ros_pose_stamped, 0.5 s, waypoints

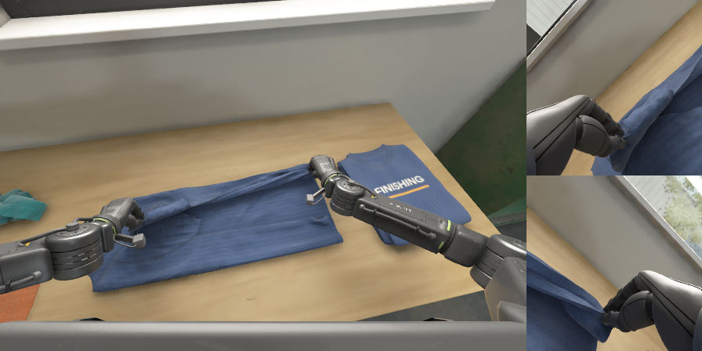R 553 -155 862, 47 9 -88, 86 17 48, 0, tips 12 32 105, 18 42 106, 5 42 106, -10 38 102, -23 40 92. L 358 314 914, 16 4 -99, -97 -19 -17, 0, tips 13 -32 105, 18 -43 106, 4 -41 105, -10 -38 102, -24 -40 91. Base. Head 0 54. Camera 125 1 1430, 58 0 -81, 0 -100 0
right_pose: {position: {x: 0.5525, y: -0.1548, z: 0.8623}, orientation: {x: 0.617, y: 0.748, z: 0.190, w: 0.157}}
right_gripper: {position: 0.0000}
right_thumb: {thumb_x: 0.0125, thumb_y: 0.0318, thumb_z: 0.1052}
right_index: {index_x: 0.0178, index_y: 0.0422, index_z: 0.1055}
right_middle: {middle_x: 0.0050, middle_y: 0.0425, middle_z: 0.1062}
right_ring: {ring_x: -0.0104, ring_y: 0.0382, ring_z: 0.1023}
right_little: {little_x: -0.0232, little_y: 0.0399, little_z: 0.0915}
left_pose: {position: {x: 0.3579, y: 0.3143, z: 0.9141}, orientation: {x: -0.769, y: 0.634, z: -0.052, w: 0.066}}
left_gripper: {position: 0.0000}
left_thumb: {thumb_x: 0.0128, thumb_y: -0.0323, thumb_z: 0.1049}
left_index: {index_x: 0.0184, index_y: -0.0426, index_z: 0.1057}
left_middle: {middle_x: 0.0039, middle_y: -0.0406, middle_z: 0.1049}
left_ring: {ring_x: -0.0102, ring_y: -0.0381, ring_z: 0.1024}
left_little: {little_x: -0.0236, little_y: -0.0396, little_z: 0.0913}
base: {forward: 0.0000, left: 0.0000, turn_left: 0.000}
head: {pan: 0.001, tilt: 0.950}

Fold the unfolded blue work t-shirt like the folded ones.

right_pose: {position: {x: 0.5375, y: -0.1586, z: 0.8443}, orientation: {x: 0.608, y: 0.738, z: 0.225, w: 0.189}}
right_thumb: {thumb_x: 0.0184, thumb_y: 0.0699, thumb_z: 0.0826}
right_index: {index_x: 0.0154, index_y: 0.0213, index_z: 0.0946}
right_middle: {middle_x: 0.0041, middle_y: 0.0308, middle_z: 0.0998}
right_ring: {ring_x: -0.0103, ring_y: 0.0388, ring_z: 0.1021}
right_little: {little_x: -0.0226, little_y: 0.0402, little_z: 0.0913}
left_pose: {position: {x: 0.3094, y: 0.3042, z: 0.8582}, orientation: {x: -0.758, y: 0.630, z: -0.108, w: 0.134}}
left_thumb: {thumb_x: 0.0182, thumb_y: -0.0693, thumb_z: 0.0825}
left_index: {index_x: 0.0148, index_y: -0.0200, index_z: 0.0934}
left_middle: {middle_x: 0.0041, middle_y: -0.0319, middle_z: 0.0997}
left_ring: {ring_x: -0.0102, ring_y: -0.0388, ring_z: 0.1023}
left_little: {little_x: -0.0234, little_y: -0.0404, little_z: 0.0918}
base: {forward: 0.0005, left: 0.0000, turn_left: -0.001}
